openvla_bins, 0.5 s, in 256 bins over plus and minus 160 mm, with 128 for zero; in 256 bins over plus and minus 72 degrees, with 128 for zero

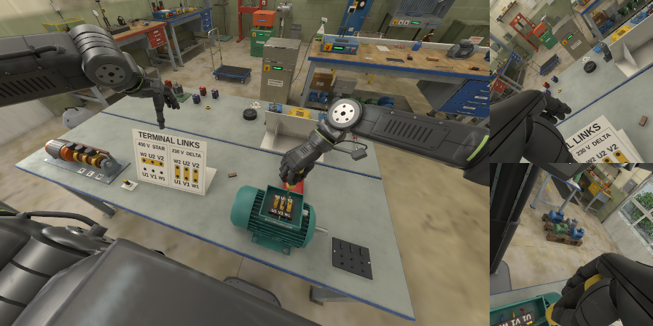R 142 48 469, 0 67 74, -94 27 -23, 19, tips 17 23 104, 19 52 105, 4 57 106, -11 47 100, -23 50 92. L -220 -139 475, 0 64 76, -12 76 -64, 81, tips 13 10 103, 18 -89 104, 3 -90 105, -11 -90 102, -24 -88 86. Base. Camera 802, 0 -64 -77

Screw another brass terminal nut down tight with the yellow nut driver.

143 137 135 129 119 136 12 128 128 128 128 128 128 128 128 128 128 128 128 128 128 128 128 128 128 128 128 128 255 128 128 128 128 128 128 128 128 128 128 128 128 128 128 128 128 128 128
